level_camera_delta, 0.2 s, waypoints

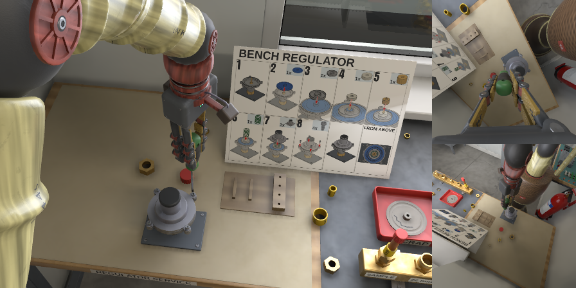R -41 692 524, -1 100 1, -60 0 -80, 30. Camera 950, 0 79 61, 100 -1 0

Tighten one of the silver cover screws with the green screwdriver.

R500499498499563500491
